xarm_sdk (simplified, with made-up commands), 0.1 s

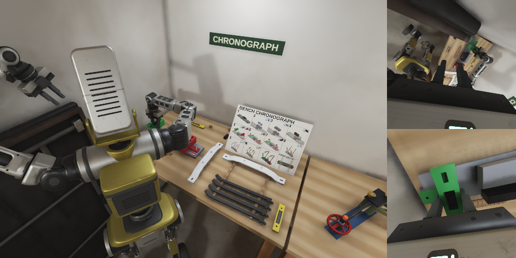R 547 -243 88, -1 0 -100, -86 -52 1, 39. L 330 181 503, 15 -38 -91, 64 -66 38, 26. Base. Camera -547 -18 886, 72 -34 -61, -43 -90 -1
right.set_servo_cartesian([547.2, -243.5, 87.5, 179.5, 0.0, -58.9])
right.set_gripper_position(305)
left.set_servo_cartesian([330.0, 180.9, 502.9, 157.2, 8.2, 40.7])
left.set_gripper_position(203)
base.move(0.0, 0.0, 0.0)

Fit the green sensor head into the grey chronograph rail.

right.set_servo_cartesian([547.5, -242.6, 86.6, 180.1, -0.2, -59.0])
right.set_gripper_position(227)
left.set_servo_cartesian([329.8, 180.8, 502.9, 157.2, 8.2, 40.7])
base.move(0.0, 0.1, 0.0)
